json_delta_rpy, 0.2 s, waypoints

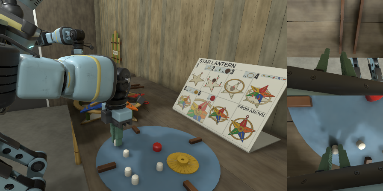R 413 -412 22, -1 -1 -100, 22 -97 0, 16. L 397 337 157, -1 0 -100, -20 -98 0, 28. Base. Camera 265 -899 338, 43 85 -30, 90 -44 3

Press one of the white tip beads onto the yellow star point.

{"right": {"position": {"x": 7.7, "y": 29.9, "z": 21.0}, "rotation": {"roll": 0.0, "pitch": 0.0, "yaw": 3.0}, "grip": 0.00}, "left": {"position": {"x": 0.1, "y": 0.2, "z": 0.0}}, "base": {"forward": 0.3, "left": -0.2, "turn_left": 0.0}}
